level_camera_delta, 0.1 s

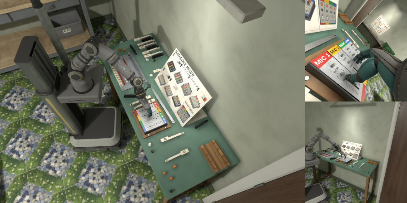R -19 1188 632, 6 99 -11, 43 -12 -89, 47, tips 13 10 104, 20 70 105, 6 70 106. Base. Camera 1247, 1 86 51, 100 -1 0

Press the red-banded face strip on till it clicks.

R500507499499500500501t500498500i500501500m500500500
